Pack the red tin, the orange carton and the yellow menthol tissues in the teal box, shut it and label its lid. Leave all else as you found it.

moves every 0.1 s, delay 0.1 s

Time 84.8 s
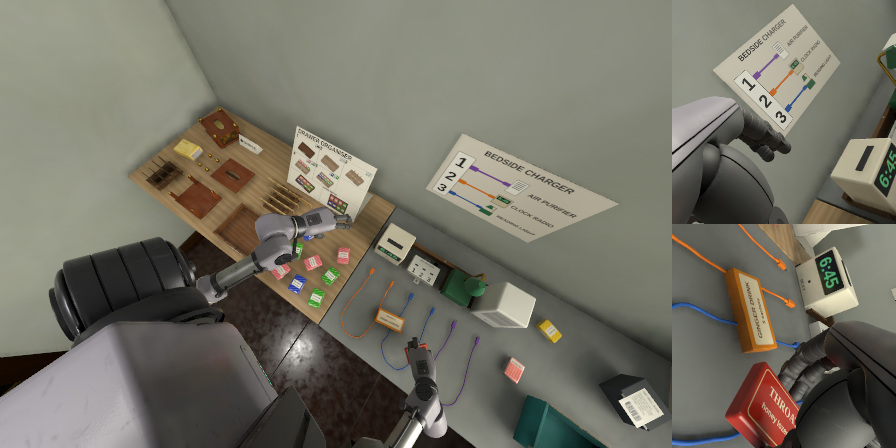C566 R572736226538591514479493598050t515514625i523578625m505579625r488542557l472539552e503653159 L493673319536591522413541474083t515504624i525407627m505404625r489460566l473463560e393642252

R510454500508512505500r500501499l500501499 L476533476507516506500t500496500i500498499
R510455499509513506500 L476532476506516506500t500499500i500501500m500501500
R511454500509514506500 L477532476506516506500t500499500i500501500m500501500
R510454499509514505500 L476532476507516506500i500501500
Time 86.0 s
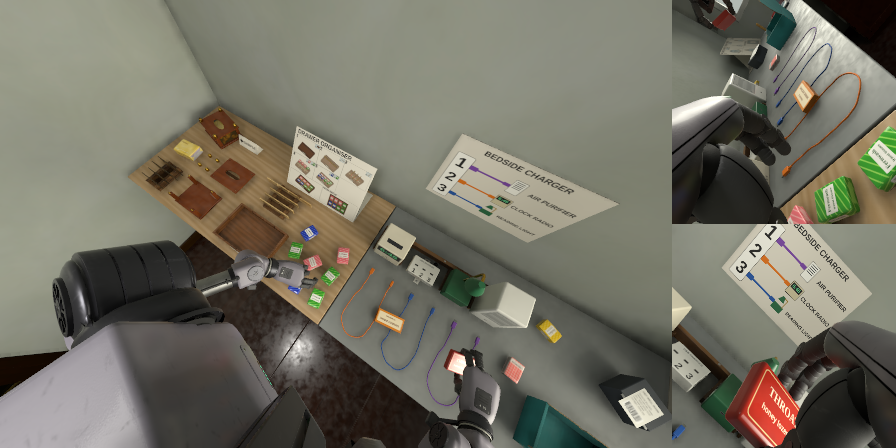C566 R584679226528591530540461583050t515514625i523578625m505579625r488543556l472540551e499648142 L463714288530591527413514547076t515499624i525408625m505407625r489460566l473463560e376628247

R510457500509513505500 L478530478506515505500
R506472500506509504500 L486520485504510504500
hold
hold
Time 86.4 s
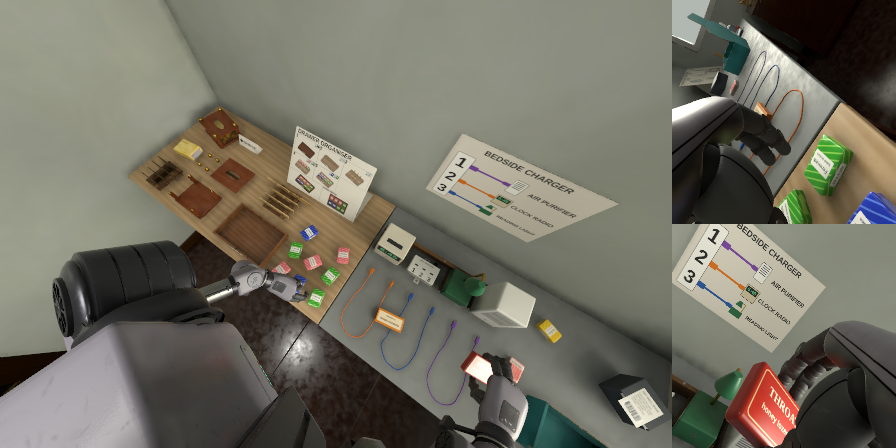C566 R587664226526590535555457572050t515514625i523578625m505579625r488543556l472540551e501648141 L456724281529591529422505562076t515499624i525408625m505407625r489460566l473463560e378629242

L500500501
hold
B501500496
B501502489
B502503480
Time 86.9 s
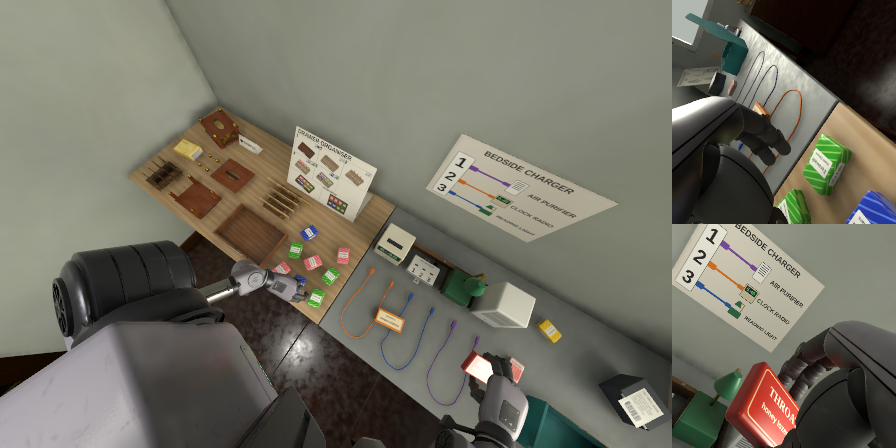C566 R587665226526590535555456571050t515514625i523578625m505579625r488543556l472540551e500648141 L456724281529591529422505562076t515499624i525408625m505407625r489460566l473463560e379629242

B503505472
B504506464
B505507456
B506508450
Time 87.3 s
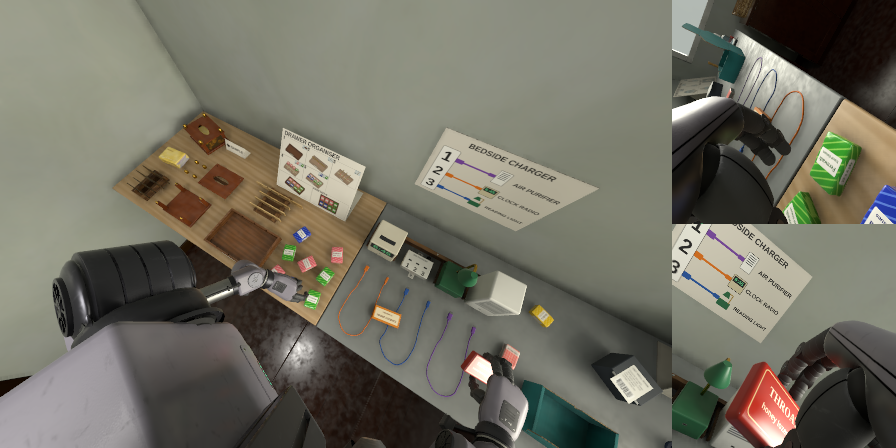C566 R589659224527590534557456570050t515514625i523578625m505579625r488543556l472540551e500643142 L459719282529591528423505564076t515499624i525408625m505407625r489460566l473463560e381624246

B507509443
B507510436
B508511431
B509512426
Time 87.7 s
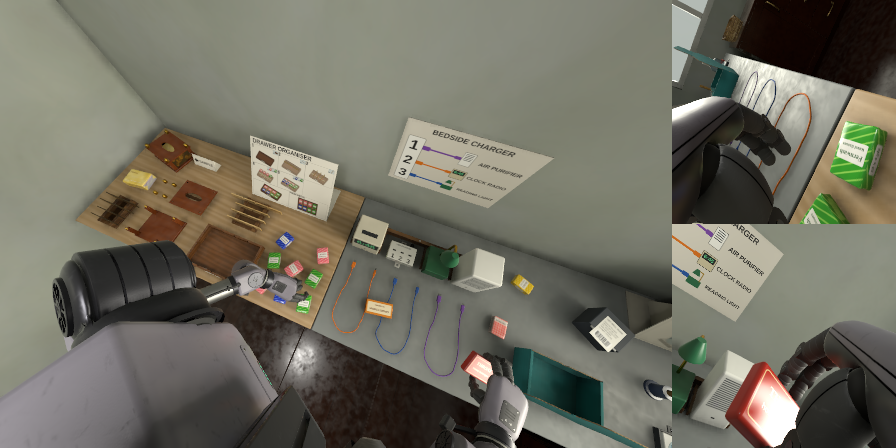C566 R589663221527590534557456570050t515514625i523578625m505579625r488543556l472540551e500646138 L460722279529591528423505564076t515499624i525408625m505407625r489460566l473463560e381627243

B509513422
B510513417
B510513416
B510513414
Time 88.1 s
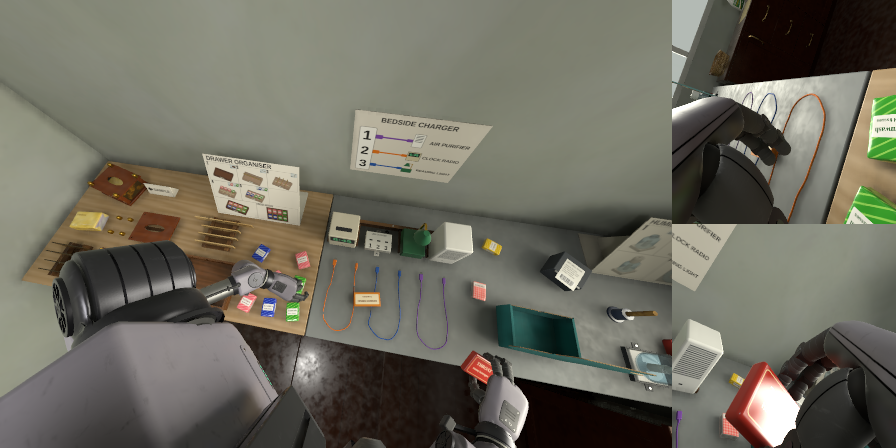C566 R591663221528590533558456568050t515514625i523578625m505579625r488543556l472540551e501646141 L464723283530591527425505566076t515499624i525408625m505407625r489460566l473463560e384628248

B510514412
R500500500 B511514413
B511514413
B510514415
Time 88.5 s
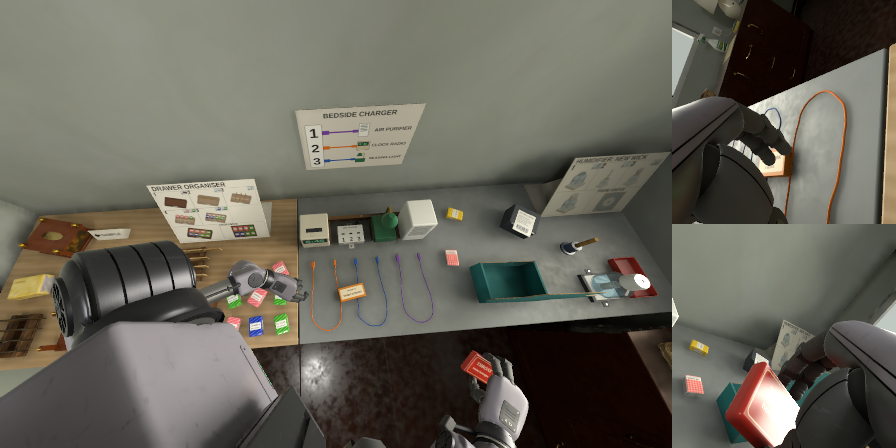C565 R588663225528590533559456568050t515514625i523578625m505579625r488543556l472540551e496646146 L461722288530591527426505567076t515499624i525408625m505407625r489460566l473463560e381627254

B510513416
B509513421
Rt503523496i499489499m500489498 B509512422
B508511428
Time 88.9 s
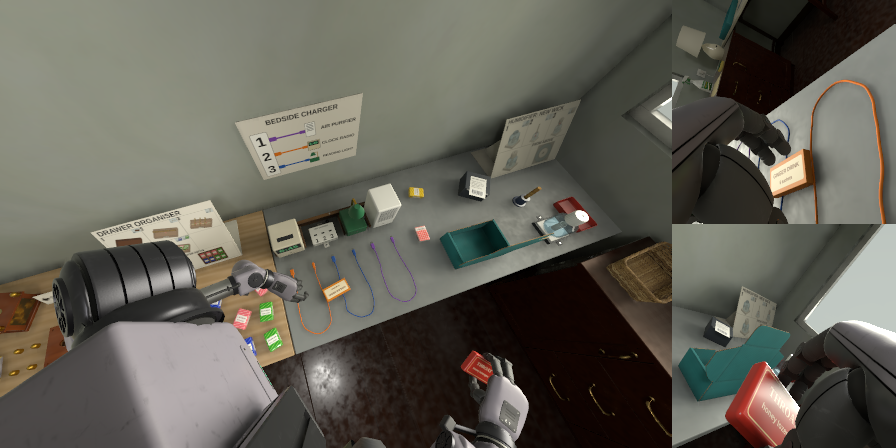C566 R589665226528590533559456568050t515514625i523578625m505579625r488543556l472540551e498649146 L462725288530591527425505566076t515499624i525408625m505407625r489460566l473463560e382630254

B508511432
B508510438
B507509445
B505508453
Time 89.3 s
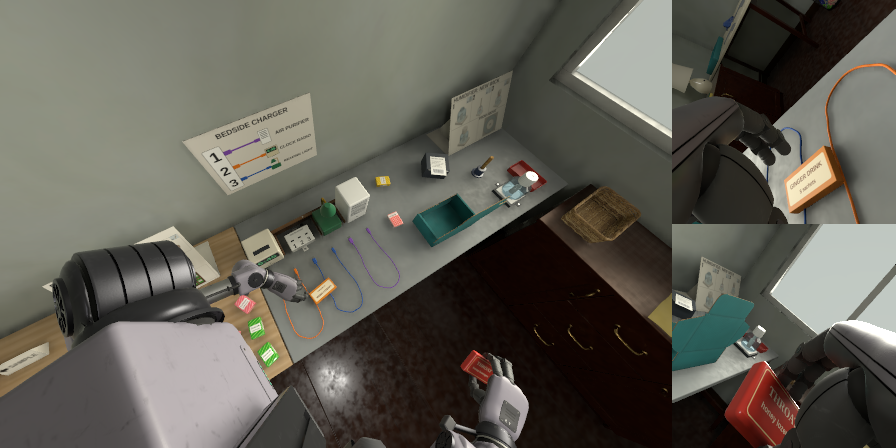C566 R588663223528590534558456569050t516514625i523579626m505579626r488543556l472540551e498646142 L460722284530591528424505565076t515499624i525408625m505407625r489460566l473463560e381628249

B504507459
B504505467
B503504475
B502503484
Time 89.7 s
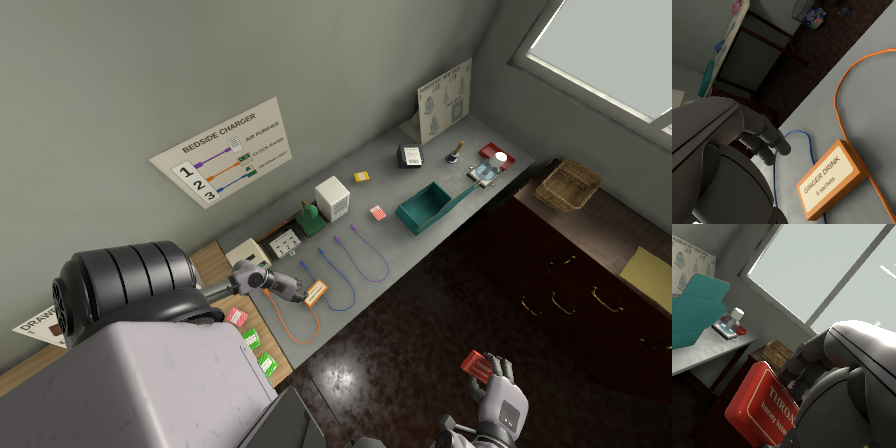C566 R590662220527590534557456570050t516514625i523579626m505579626r488543556l472540551e501645138 L461722279529591528424505564076t515499624i525408625m505407625r489460566l473463560e382627243

B501502492
hold
hold
hold
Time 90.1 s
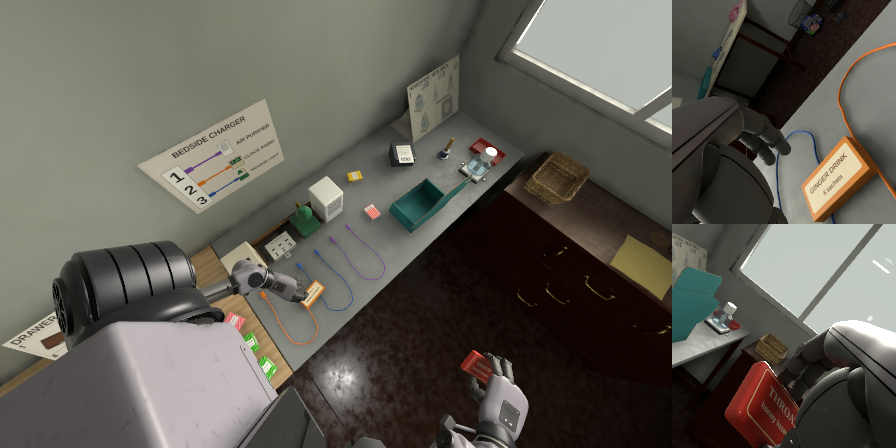C566 R590662224527590534556456570050t516514625i523579626m505579626r488543556l472540551e502645141 L460721282529591528423505564076t515499624i525408625m505407625r489460566l473463560e382626245

hold
L509515494
L519530489500501500500
L525537485
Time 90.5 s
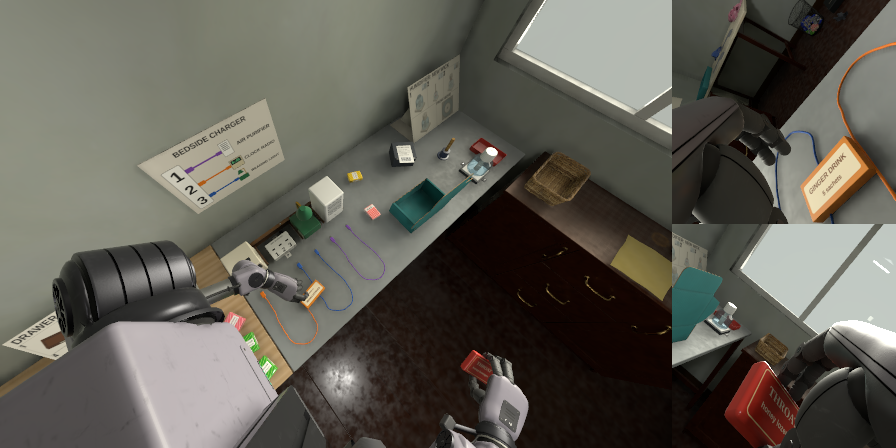C566 R590662224527590534556456570050t516514625i523579626m505579626r488543556l472540551e502645141 L461723281529591528423505564076t515499624i525408625m505407625r489460566l473463560e384628243

L522536487
L515531492
L511528497
L506524502
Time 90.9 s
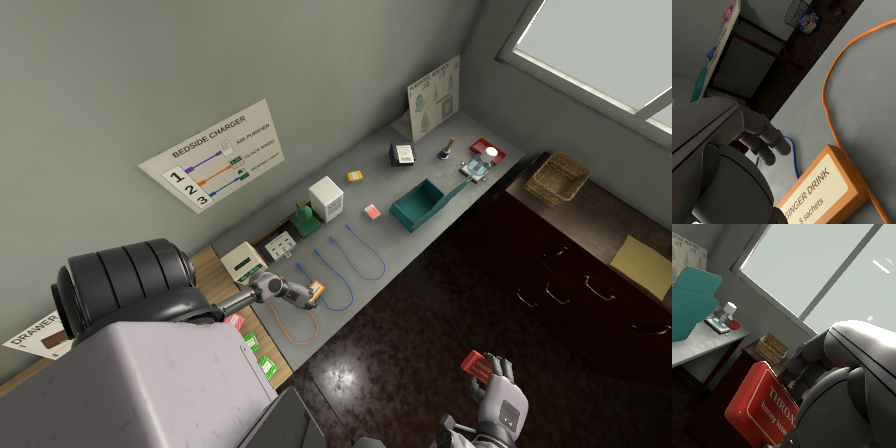C566 R590662224527590534556456570050t516514625i523579626m505579626r488543556l472540551e501645141 L470738276530591528424505564076t515499624i525408625m505407625r489460566l473463560e399638239

L503521503
Rt501523495 L502513503
hold
hold
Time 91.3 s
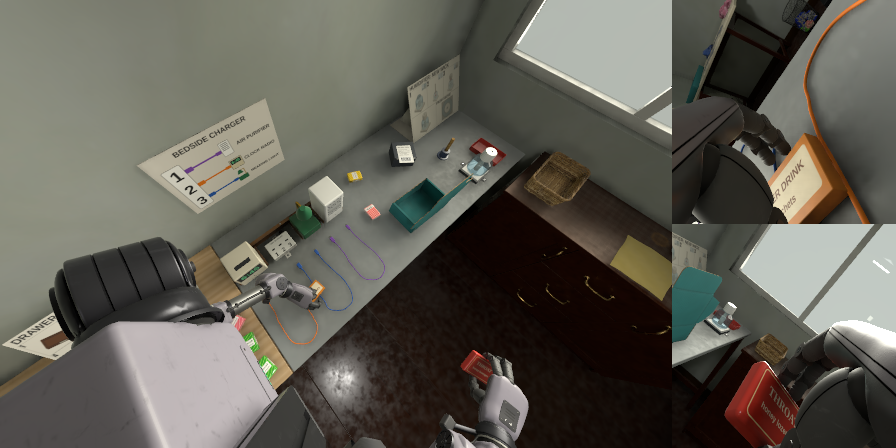C566 R590662224527590534556456570050t516514625i523579626m505579626r488543556l472540551e501645141 L472747277530591528424505564076t515499624i525408625m505407625r489460566l473463560e405642242

Lt500498500i500502500m500502500
Lt500495500i500505500m500505500
Lm500505500
Lt500495500i500505500m500505500
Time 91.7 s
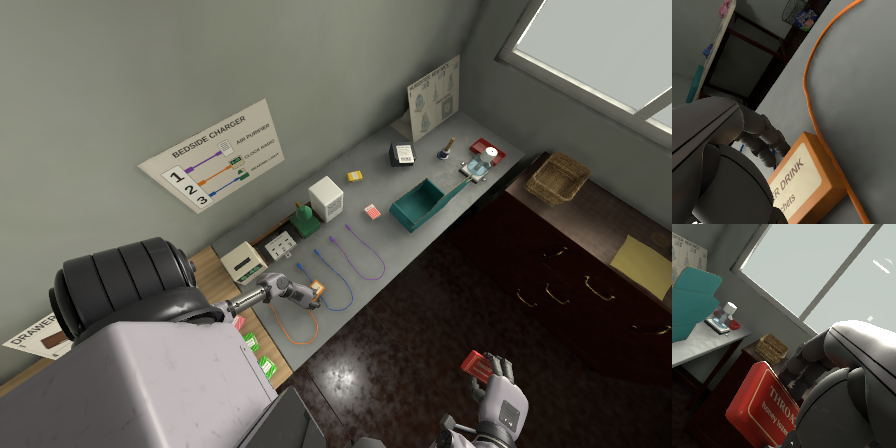C566 R590662224527590534556456570050t515514624i523579626m505579626r488543556l472540551e502645141 L472747277530591528424505564069t515496624i524412625m505411625r489460566l473463560e405642242

Lt500495500i500505500m500505500
Li500505500m500505500
Lt499496500i500505500m500505500
Lt499496500i500505500m500505500
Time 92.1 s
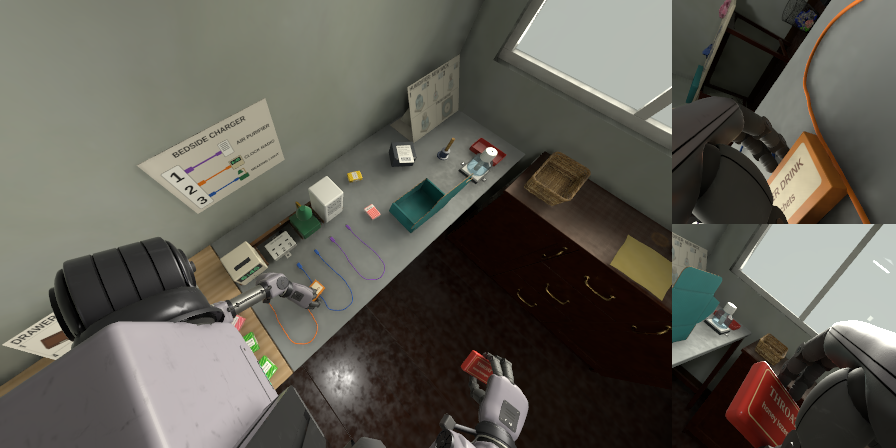C566 R590662224527590534556456570050t515514624i523579626m505579626r488543556l472540551e502645141 L472747277530591528424505564058t515490624i524418625m505417625r489460566l473463560e405642242

Lt500496500i500505500m500505500
Lt500501500i500501500m500502500
Lt501492499i500503499m500503499r500500499l500500499
Lt501483498i500506499m500506498r500500497l500500497
Lt502477497i499510499m500509498
Lt501479497m500510498r500500497l500500497
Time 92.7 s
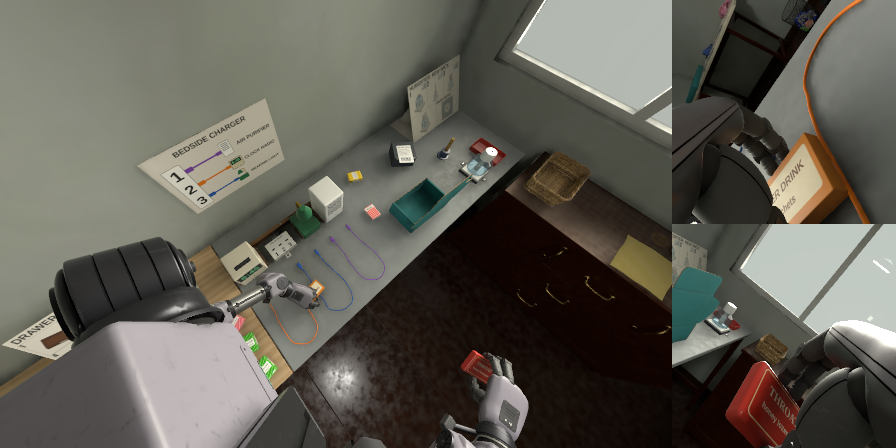C566 R590662224527590534556456570050t515514624i523579626m505579626r488543556l472540551e502645141 L472747277530591528424505564052t515487624i523421625m505421625r489460565l473462558e405642242

Lt501478497i499512499m500512498r500500497
Lr500500497l500500498
Lt502478496r500500497l500500498
L500497500
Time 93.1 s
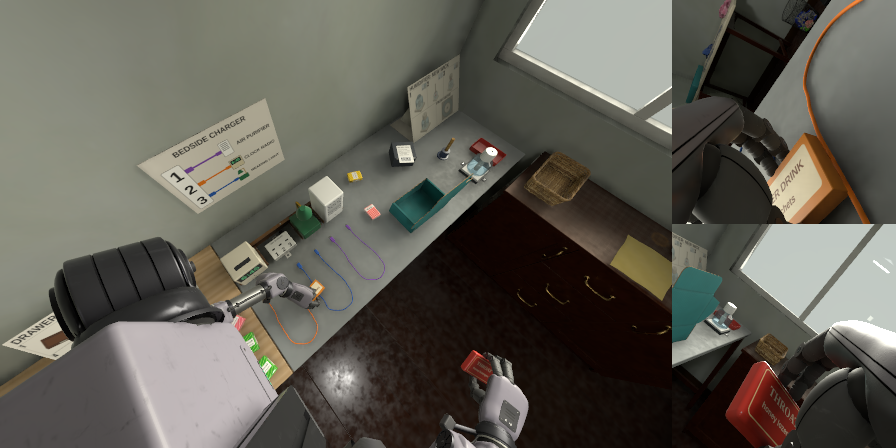C566 R590662224527590534556456570050t515514624i523579626m505579626r488543556l472540551e502645141 L472747277530591528424505564050t514487624i523422625m505421625r489460561l473462555e405642242

L500482500r500499497l500499498
L500467500500501500500
L499462501500505500500
L499465504500509500500r500499499l500499499
